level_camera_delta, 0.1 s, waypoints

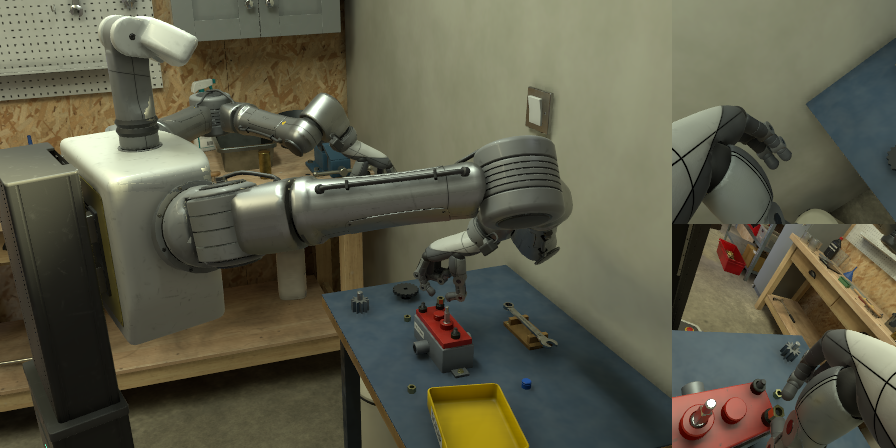R 180 606 1121, -6 100 4, -84 -7 53, 9, tips 17 33 122, 18 69 123, 7 47 80, -11 43 71. L 69 510 1415, 0 100 0, -96 0 -26, 67, tips 12 -9 134, 26 -92 136, 6 -93 136, -11 -44 71. Base. Camera 692, -1 37 93, 100 4 0

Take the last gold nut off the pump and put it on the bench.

R500510500500500500493t501505500i500496500m500500500r500500499 L500500500500500499501t500500500i500500500m500500500r500500500 B500500500
